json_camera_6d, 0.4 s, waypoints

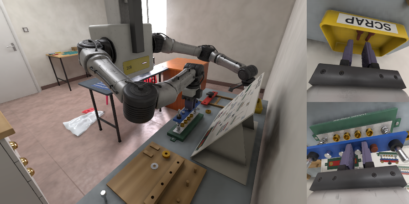R 183 19 726, 3 88 46, 61 -39 69, 20. L 593 -11 879, 33 90 28, 49 -42 76, 23. Base. Camera 472, -4 -88 -47
{"right": {"position": [0.183, 0.019, 0.726], "rotation": [-0.790, -0.262, 0.554, 0.612, -0.385, 0.690], "gripper": 0.020}, "left": {"position": [0.593, -0.011, 0.879], "rotation": [-0.804, 0.112, 0.584, 0.494, -0.420, 0.761], "gripper": 0.023}, "base": [0.000, 0.000, 0.000]}

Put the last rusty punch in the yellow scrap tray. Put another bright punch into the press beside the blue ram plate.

{"right": {"position": [0.182, 0.013, 0.723], "rotation": [-0.790, -0.259, 0.555, 0.611, -0.388, 0.690], "gripper": 0.029}, "left": {"position": [0.592, -0.017, 0.875], "rotation": [-0.804, 0.112, 0.584, 0.494, -0.420, 0.761], "gripper": 0.023}, "base": [0.000, 0.000, 0.000]}
